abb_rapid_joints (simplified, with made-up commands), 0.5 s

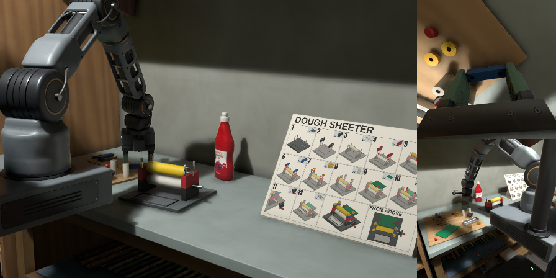R joints -20 47 102 14 23 135, 511 180 39, 11 14 -98, 78 -63 0, 60. Torso joints 450. Base. Camera -605 -1067 483, 74 64 -22, 66 -75 0
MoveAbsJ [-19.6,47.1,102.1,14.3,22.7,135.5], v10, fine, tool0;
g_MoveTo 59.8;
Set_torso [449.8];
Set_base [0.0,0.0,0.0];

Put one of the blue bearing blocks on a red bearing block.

MoveAbsJ [-10.2,37.7,105.4,15.2,31.8,114.7], v200, fine, tool0;
g_MoveTo 49.4;
